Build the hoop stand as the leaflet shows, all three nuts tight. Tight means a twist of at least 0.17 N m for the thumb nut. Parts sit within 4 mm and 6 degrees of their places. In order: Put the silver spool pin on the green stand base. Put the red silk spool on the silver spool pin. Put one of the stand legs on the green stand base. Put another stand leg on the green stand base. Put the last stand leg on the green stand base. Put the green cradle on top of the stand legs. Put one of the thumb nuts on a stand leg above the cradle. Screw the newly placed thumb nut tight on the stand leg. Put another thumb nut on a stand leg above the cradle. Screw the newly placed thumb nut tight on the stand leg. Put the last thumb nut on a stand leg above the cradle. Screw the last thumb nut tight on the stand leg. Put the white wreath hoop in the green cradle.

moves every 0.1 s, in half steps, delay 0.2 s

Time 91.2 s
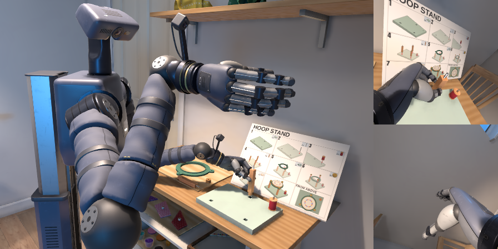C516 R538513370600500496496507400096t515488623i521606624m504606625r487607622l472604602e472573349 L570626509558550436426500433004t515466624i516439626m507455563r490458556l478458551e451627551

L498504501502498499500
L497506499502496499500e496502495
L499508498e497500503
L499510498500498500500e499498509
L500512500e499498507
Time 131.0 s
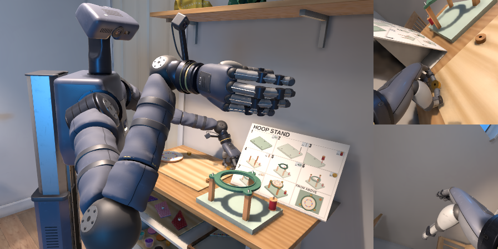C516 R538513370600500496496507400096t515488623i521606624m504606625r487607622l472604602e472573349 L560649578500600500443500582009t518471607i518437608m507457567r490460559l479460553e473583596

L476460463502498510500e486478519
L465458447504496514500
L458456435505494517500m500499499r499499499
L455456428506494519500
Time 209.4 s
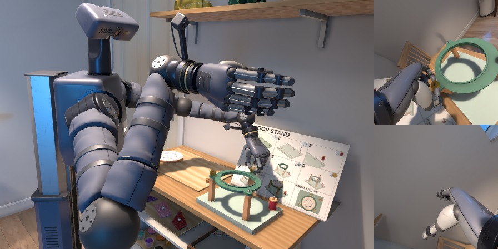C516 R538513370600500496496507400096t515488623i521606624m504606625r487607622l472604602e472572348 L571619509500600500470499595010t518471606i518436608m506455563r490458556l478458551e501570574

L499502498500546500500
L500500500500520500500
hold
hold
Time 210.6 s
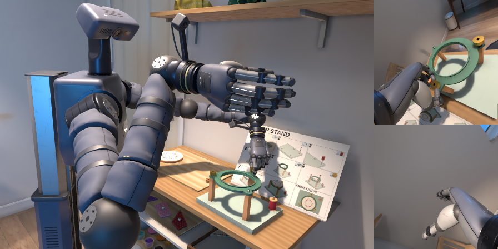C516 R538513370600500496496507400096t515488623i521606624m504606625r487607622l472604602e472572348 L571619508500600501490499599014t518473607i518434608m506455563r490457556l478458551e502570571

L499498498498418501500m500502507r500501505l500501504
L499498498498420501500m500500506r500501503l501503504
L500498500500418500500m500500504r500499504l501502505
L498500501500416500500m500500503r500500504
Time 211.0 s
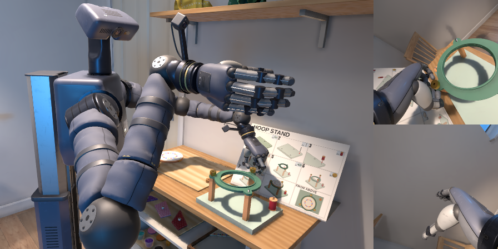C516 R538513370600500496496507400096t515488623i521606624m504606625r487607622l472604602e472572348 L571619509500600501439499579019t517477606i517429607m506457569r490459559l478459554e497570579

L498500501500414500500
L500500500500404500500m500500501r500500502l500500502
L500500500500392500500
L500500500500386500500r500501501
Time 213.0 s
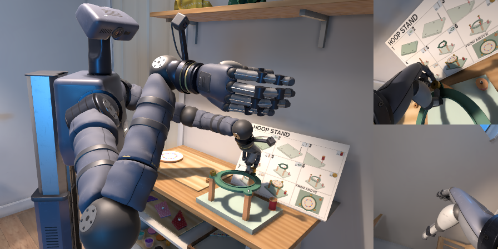C516 R538513370600500496496507400096t515488623i521606624m504606625r487607622l472604602e472572348 L570619509500600500442500418011t517472606i518436608m506457574r490460566l478461560e507576553

L500500500500546500500t500494498i501505497m500500497r500500497l501500497
L501500502500572500500t500491497i501507496e481488569
L501500502500592500500m500500497r500500497l501500497
L501500502498602501500t501491497i502509496m500500497r500500497l501500497
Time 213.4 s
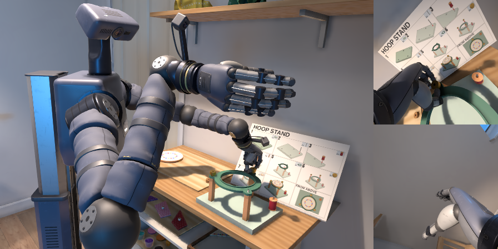C516 R538513370600500496496507400096t515488623i521606624m504606625r487607622l472604602e472572348 L571619509500600500424500436010t518472606i518437607m506457572r490460564l479461558e506575558

L501500502498604501500i502510496m500500497e463484578
L502502499497604499500t500492497m500500497r500500497l500500498
L502502499497602499500m500500497l500500498e477472549
L502502499498592501500m500500497r500499497l500500498
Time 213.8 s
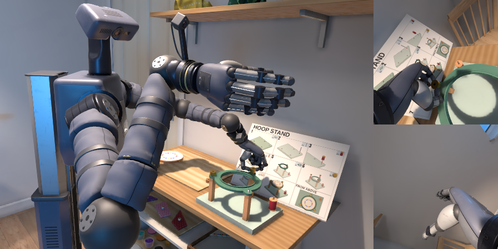C516 R538513370600500496496507400096t515488623i521606624m504606625r487607622l472604602e472572348 L571619509499600501400499506009t518471606i518436607m507457568r490460561l479461555e500572575

L502502499500582500500
L502502499500578500500m500499498l500499499
L502502499498576501500
L502502499498576501500m500499498r499499499l500499499
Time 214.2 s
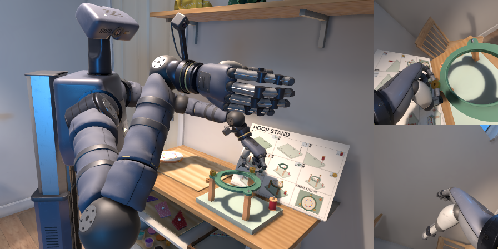C516 R538513370600500496496507400096t515488623i521606624m504606625r487607622l472604602e472572348 L571619509500600501431499573009t518471606i518436608m507456565r491459557l479461552e497567580

L500502500500582500500
L499502498500590500500
L499502498500586500500r500499499l500499499
L499502498500570500500
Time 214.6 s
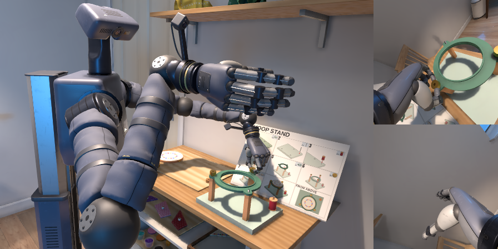C516 R538513370600500496496507400096t515488623i521606624m504606625r487607622l472604602e472572348 L571619509500600501478499597010t518471606i518436608m507455563r490459557l478460552e501569574

L499500498500546500500
L500500500500522500500
hold
hold
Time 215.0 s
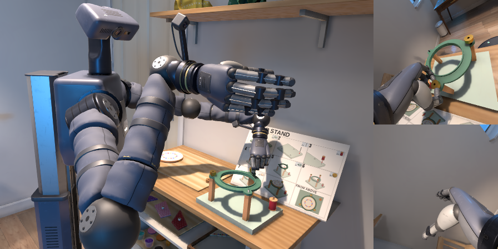C516 R538513370600500496496507400096t515488623i521606624m504606625r487607622l472604602e472572348 L571619508500600500522500598010t518471606i518436608m507455563r490458556l478459551e508568560

hold
hold
L500502500500496500500t500494497i501508496r500499500
L499502503500486500500t500498499i500503499e494496522
L499500503500464500500t500501500i500499500r500501500
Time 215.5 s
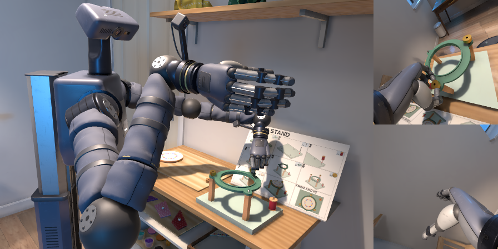C516 R538513370600500496496507400096t515488623i521606624m504606625r487607622l472604602e472572348 L571619508500600500523500597010t518471606i518436608m507455563r490458556l478459551e508568559

L501500502500442500500t500502500i500498500r500501500
L499500503500426500500t500504500i500497500
L499500503500416500500t500505501i500496500
L498498501499414498500t499505500i499495500m500501505r500502502l501502502
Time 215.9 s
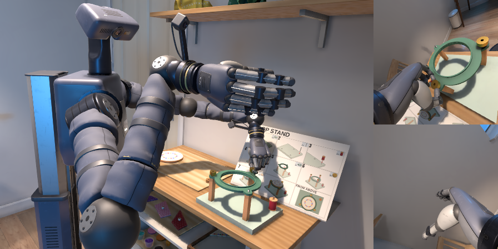C516 R538513370600500496496507400096t515488623i521606624m504606625r487607622l472604602e472572348 L571619508499600500490499600012t517472606i518434608m507455563r490458556l478459551e504568568

L497498499499418498500t499502500i499497500m500501506r500501506l501502505
L500496500500422500500m500500506r500501505l500501504
L500498500498422501500m500500506l500500503
L500500500498420501500m500500505r500500502l500499503
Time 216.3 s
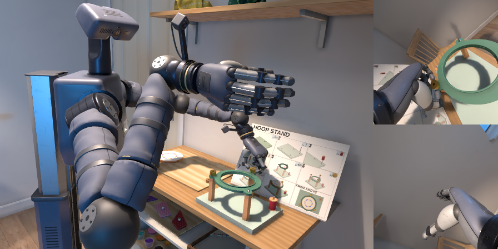C516 R538513370600500496496507400096t515488623i521606624m504606625r487607622l472604602e472572348 L571619509500600501428499570019t516477606i517429608m507456568r490460561l479461555e497566581

L498500501500418500500m500500504r500500502
L500500500500410500500r500500502l500500502
L500500500500396500500r500500502
L500500500502386499500r500500502l500500501
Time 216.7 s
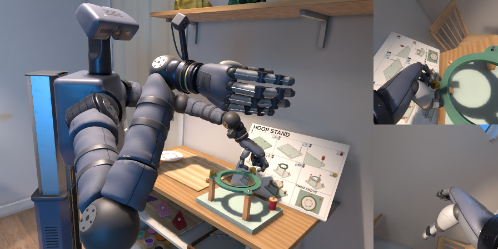C516 R538513370600500496496507400096t515488623i521606624m504606625r487607622l472604602e472572348 L571619509500600500403500523019t516477606i517429608m507456574r490460563l478460558e498567580

L499500498502384499500r500500502l501500501
L499500498503396501500e534512410
L497500499501414502500
L497498499501444502500l500501501
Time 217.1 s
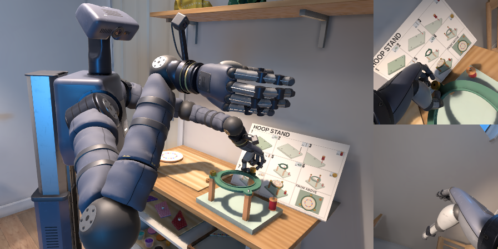C516 R538513370600500496496507400096t515488623i521606624m504606625r487607622l472604602e472572348 L571619509501600499417500444019t516477606i517429608m507456574r490460565l479460559e504572566

hold
hold
L499500503500500500500
hold
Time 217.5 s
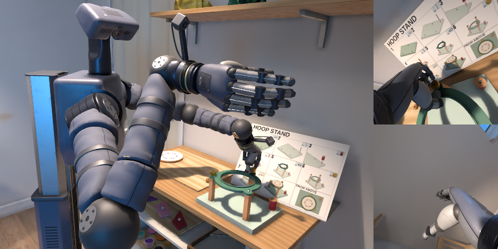C516 R538513370600500496496507400096t515488623i521606624m504606625r487607622l472604602e472572348 L570619509500600500440500420019t516477606i517429608m507456574r490460566l479461560e508573554

L500500500500498500500t501495500i501505500
L500502500502490499500
L500502500502484499500i501505500
Li500505500
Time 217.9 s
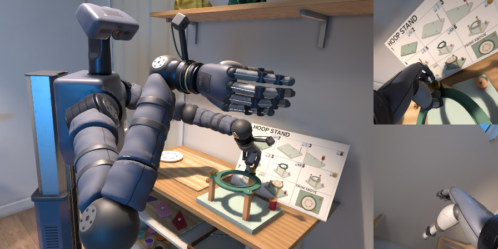C516 R538513370600500496496507400096t515488623i521606624m504606625r487607622l472604602e472572348 L570619509500600500442500419015t517475607i517432608m507456574r490460566l479461560e508573554

L500500500t500499500i500505500
Lt500501499i500502499
L500500500500506500500t500497498i501504497m500500498r500500498l500499498
L500502500500526500500t501493497i502507496m500500497r500500497l501500497
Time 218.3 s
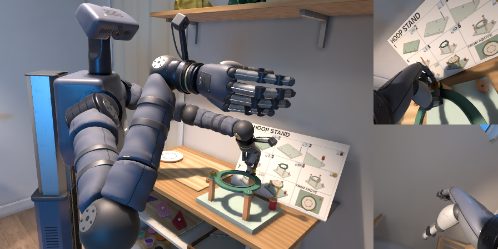C516 R538513370600500496496507400096t515488623i521606624m504606625r487607622l472604602e472572349 L570619509500600501447501415011t517473607i518437609m507456574r490460566l479461560e508574552

L501500502500550500500t501492497m500500497l501500497
L501500502499576503500t500491497i501510496m500500497r500500497l501499497e481486573
L501502502499596503500i501510496m500500497r500500497l501500497
L501502502500604500500m500500497r500500497l500500498e465482588
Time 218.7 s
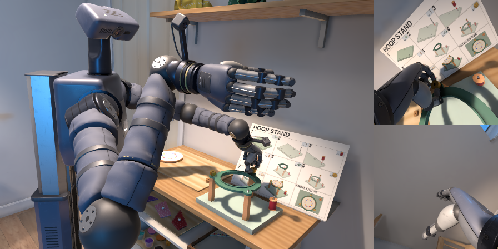C516 R538513370600500496496507400096t515488623i521606624m504606625r487607622l472604602e472572348 L571619509500600501426501433010t518471606i518436608m507456571r490460563l479461557e507573557

Re506504504 L501502502500606500500m500500497r500500497l500500498
L502502499498604501500
L502502499498600501500i502511495m500500497r500499498l500499498e474478548
L500502500498590501500
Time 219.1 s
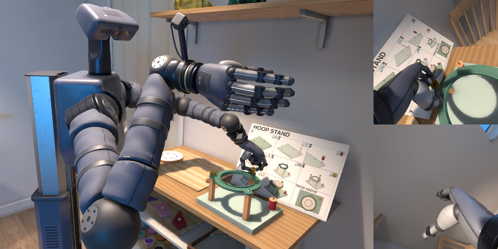C516 R538513370600500496496507400096t515488623i521606624m504606625r487607622l472604602e472573349 L571619509500600501400500505010t518471606i518436608m507456567r491460559l479460554e501569575

L500502500498580501500m500500497r499499498l500499498
L502502499498576501500
L502502499498574501500
L502502499499576498500m500499499r500498499l500499499
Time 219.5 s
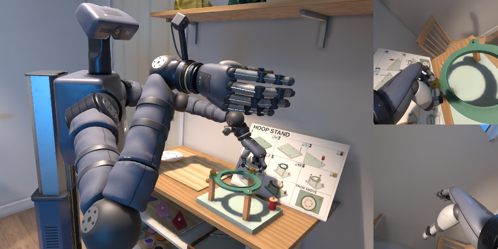C516 R538513370600500496496507400096t515488623i521606624m504606625r487607622l472604602e472573349 L571619509500600501424499565010t518471607i518436608m507456564r490459557l479459552e497565581

L502502499500580500500
L499502498500588500500
L499502498500590500500
L499502498500576500500
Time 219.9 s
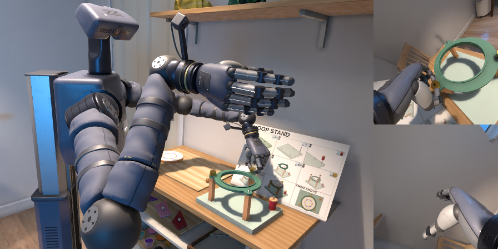C516 R538513370600500496496507400096t515488623i521606624m504606625r487607622l472604602e472573349 L571619509500600500482500598010t518471607i518436608m507455563r490457556l478458551e502568572

L499502498500554500500
L500502500500526500500
L498502501502508499500
hold
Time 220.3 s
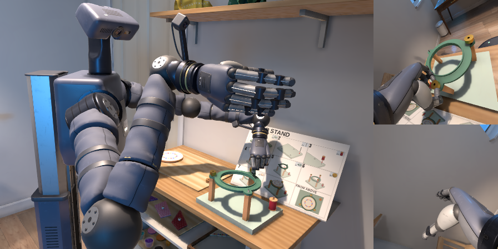C516 R538513370600500496496507400096t515488623i521606624m504606625r487607622l472604602e472573349 L571619508499600499523501597010t518471606i518436608m507455563r490457556l478458551e508567559

L501502502
hold
hold
L501502502500494500500t499494497i501507497e498492512
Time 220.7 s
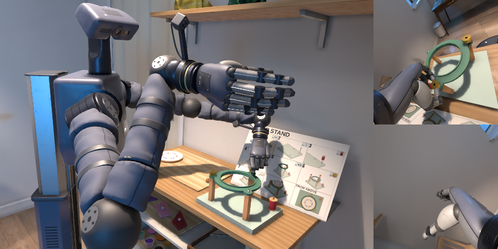C516 R538513370600500496496507400096t515488623i521606624m504606625r487607622l472604602e472573349 L571619508500600500524500597010t518471607i518436608m507455563r490457556l478458551e508567559

L501502502500486500500t500499499i500502499e493498520
L502502504500464500500t500501500i500499500
L502502504500442500500t501503500i500498500
L500500504502426499500t500505501i500497500
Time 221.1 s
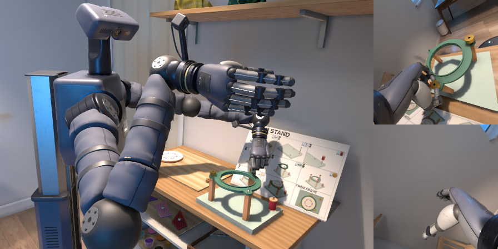C516 R538513370600500496496507400096t515488623i521606624m504606625r487607622l472604602e473573349 L571619508500600500515500599010t517471606i518436608m507455563r490457556l478458551e508567561

L499498503499418498500t499506500i499494500m500500501r500500501l500500501e465490571
L498496501499418498500t499503500m500501505r500502504l500502504
L498498501500422500500m500501506r500501503l501503504
L499498498498424501500m500500506r500502506l500501503
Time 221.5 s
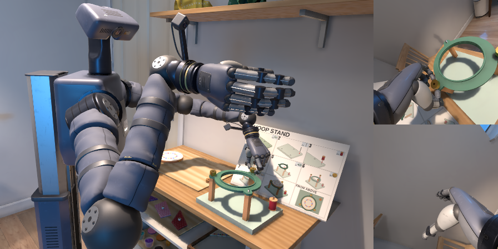C516 R538513370600500496496507400096t515488623i521606624m504606625r487607622l472604602e473573349 L571619509500600501460499592019t517477607i517431608m507455563r490457556l478458551e501567575

L499498498497424499500i500500499m500500506r500501505l500500502e489498515
L498500501500422500500m500500505r500500504l500500502
L499500503500420500500i500501500r500500502
L500500500500416500500m500500502r500500502l501500502
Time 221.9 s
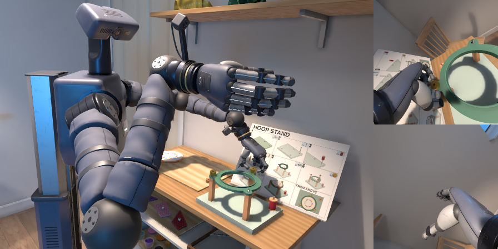C516 R538513370600500496496507400096t515488623i521606624m504606625r487607622l472604602e472573349 L571619509500600500417500555019t517477607i517429608m507456571r490460563l478460555e497564582

L500500500500402500500
L500500500500388500500r500500502l500500502e537512433
L500500500502384499500
L499500498502392499500
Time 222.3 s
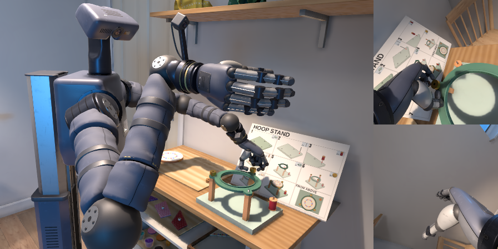C516 R538513370600500496496507400096t515488623i521606624m504606625r487607622l472604602e473573349 L571619509500600499401500489019t517477607i517430608m507456574r490460565l479460558e500567576

L499500498503410501500l501500501
L497500499501434502500
L498500501501466502500e510498468
hold
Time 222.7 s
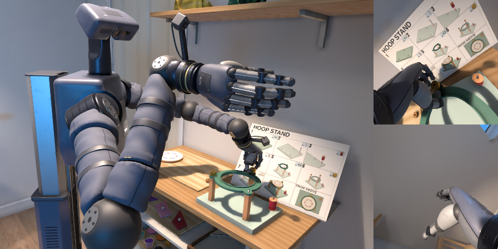C516 R538513370600500496496507400096t515488623i521606624m504606625r487607622l472604602e473573349 L571619509500600500434500425019t517477607i517430608m507456574r490460566l479461559e507570559

L498500501
hold
hold
L499500498500498500500t500497500i500503500
L499500498500496500500t501495500i501505500
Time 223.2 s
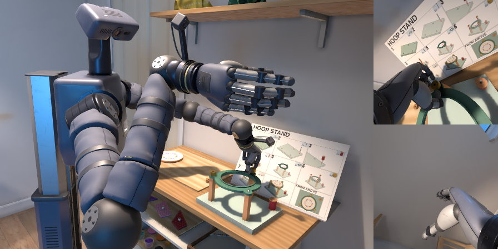C516 R538513370600500496496507400096t515488623i521606624m504606625r487607622l472604602e473573349 L570619509500600500441500419019t517477607i517430608m507456574r490460566l479460559e509570555

Li501505500
L501500502500500500500i501505500
Lt500498500i500505500
L500500500500506500500t500502499i500501499
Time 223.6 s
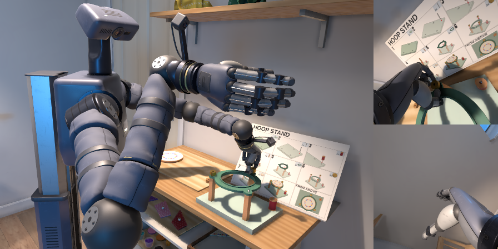C516 R538513370600500496496507400096t515488623i521606624m504606625r487607622l472604602e473573349 L570619509500600500442500418012t517472607i518434608m507456574r490460566l479460559e509570554

L500502500500524500500t500499498i501503498m500500499r500500499l500500499
L500502500500546500500t500494497i501506496m500500497r500500497l500500497
L501500502500572500500t500491497i501508496
L501500502500592500500t500493498m500500497r500500497e471484581
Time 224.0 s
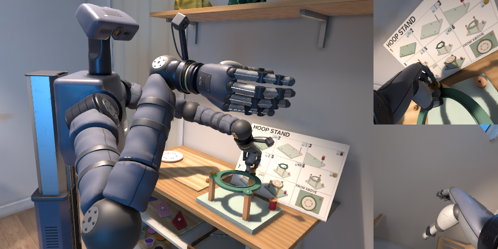C516 R538513370600500496496507400096t515488623i521606624m504606625r487607622l472604602e473573349 L571619509500600500436500423012t518473606i518436608m507456574r490460566l479460559e508570556

L501500502498602501500t501492497i502510496m500500497r500500497l501500498
L501500502498604501500t500492497m500500497r500500497l501499498
L500502500498602501500m500500497r500500497l500499498e469482561
L500502500500598500500m500500497r500500497l500500498e476474547
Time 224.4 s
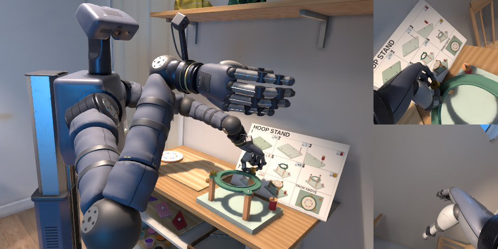C516 R538513370600500496496507400096t515488623i521606624m504606625r487607622l472604602e472573349 L571619509499600500401499487010t518471606i518436608m507456569r490460562l479460556e501567575

L500502500499590498500e486472530
L502502499497580499500m500500497r500499497l500499498
L503502501498574501500
L503502501498572501500
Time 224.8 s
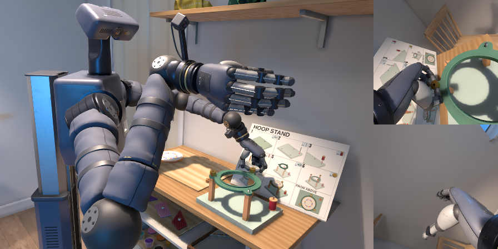C516 R538513370600500496496507400096t515488623i521606624m504606625r487607622l472604602e472573349 L571619509500600501413499548010t518471606i518436608m507456566r491460559l479460553e498563581

L502502499500574500500m500499498r499499499l500499499
L501502497500578500500
L499502498500586500500
L499502498500588500500r500499499
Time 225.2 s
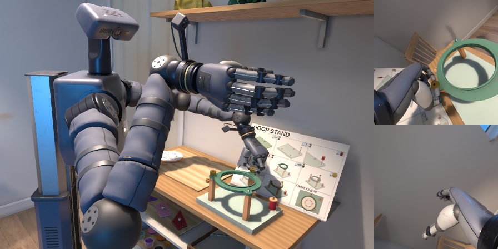C516 R538513370600500496496507400096t515488623i521606624m504606625r487607622l472604602e472573349 L571619509500600500451500587010t518471606i518436608m507456564r490459557l478458552e499564579

L499502498500576500500
L499500498500556500500
L500500500500530500500
hold
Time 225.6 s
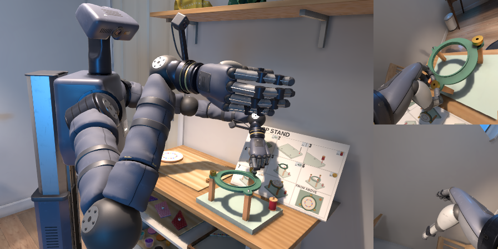C516 R538513370600500496496507400096t515488623i521606624m504606625r487607622l472604602e472573349 L571619508500600500510500599010t518471606i518436608m507455563r490458556l478458551e506567564

hold
hold
L500500500502494499500t500495498i501508497
L500502500502486499500t500498499i500502499
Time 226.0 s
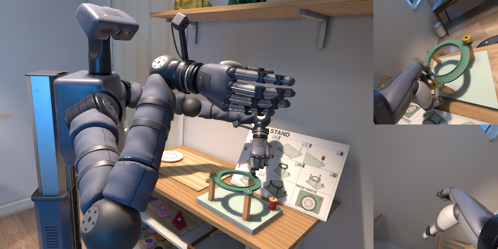C516 R538513370600500496496507400096t515488623i521606624m504606625r487607622l472604602e472573349 L571619508500600500523500597010t518471606i518436608m507455563r490458556l478458551e508566560

L501502502500464500500t500501500i500499500e484500544
L499500503500442500500t500503500i500498500
L499500503500426500500t500504500i500497500
L499500503499418498500t500505501i500495500m500500501r500500501
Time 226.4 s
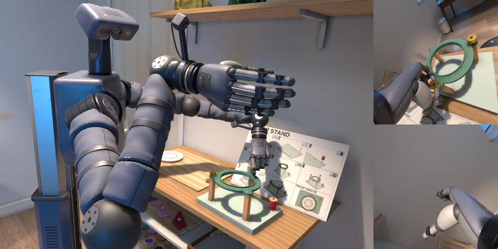C516 R538513370600500496496507400096t515488623i521606624m504606625r487607622l472604602e472573349 L571619508500600501510499600011t517471606i518435608m507455563r490458556l478458551e506566564

L498498501497418499500t499503500i499495500m500501505r500502503l500500503
L498496501497422499500m500502507r500502506l501502505e483474537
L500498500498424501500m500502508r500501504l501502506
L500498500500426500500m500500506r500500503e494490511
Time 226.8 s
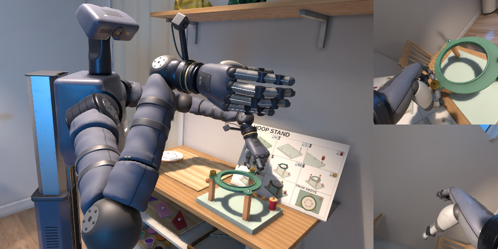C516 R538513370600500496496507400096t515488623i521606624m504606625r487607622l472604602e473573349 L571619509500600501453499588018t517476607i518430608m507455564r490458557l478458552e499565579

L500500500500424500500i500501500r500500502l500500502
L501500502500422500500m499499502r500500502l500500502
L500500500500418500500r500500502
L499500498500404500500m500500501r500500502l500501501
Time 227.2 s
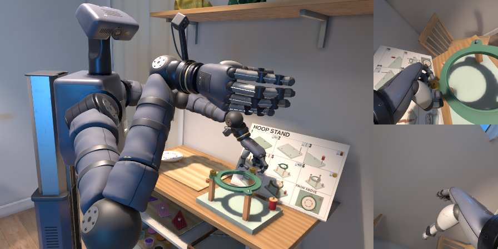C516 R538513370600500496496507400096t515488623i521606624m504606625r487607622l472604602e472573349 L571619509500600500409500542019t517477606i517429608m507456573r490460563l479460558e498562581

L499500498500390500500r500500502e536512435
L500500500500386500500r500500502l500501501
L500498500502390499500
L497500499503406501500
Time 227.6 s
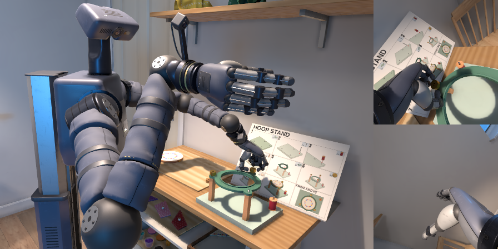C516 R538513370600500496496507400096t515488623i521606624m504606625r487607622l472604602e473573349 L571619509500600499405500470018t517477606i517430608m506456574r490460565l478461559e505566568

L496500500503432501500e520506435
L496502500501464502500
L498500501
hold
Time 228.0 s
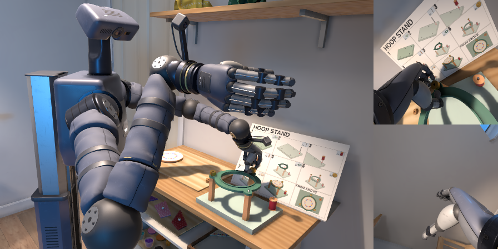C516 R538513370600500496496507400096t515488623i521606624m504606625r487607622l472604602e473573349 L570619509501600500439500421018t517477606i517430608m506456574r490460566l478461560e509568555

hold
hold
L502500499500494500500t500498500i500502500
L502500499500488500500t501495500i501506500
